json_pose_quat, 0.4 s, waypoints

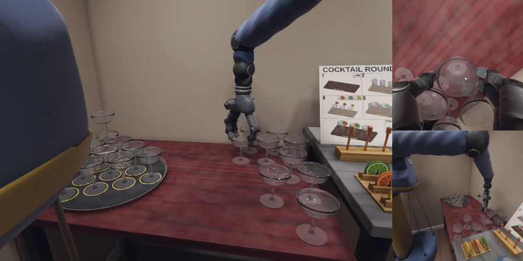R 857 -304 105, 0 0 -100, 75 66 0, 80, tips 0 -53 176, 15 49 178, -15 50 178. Camera -13 -315 446, 92 20 -34, 21 -98 -3
{"arm": {"position": [0.857, -0.304, 0.105], "rotation": [0.000, 0.413, 0.911, 0.000], "gripper": 0.080, "thumb": [0.000, -0.053, 0.176], "index": [0.015, 0.049, 0.178], "middle": [-0.015, 0.050, 0.178]}}

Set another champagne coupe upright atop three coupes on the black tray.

{"arm": {"position": [0.857, -0.302, 0.137], "gripper": 0.065, "thumb": [0.000, -0.043, 0.176], "index": [0.015, 0.039, 0.177], "middle": [-0.015, 0.041, 0.177]}}
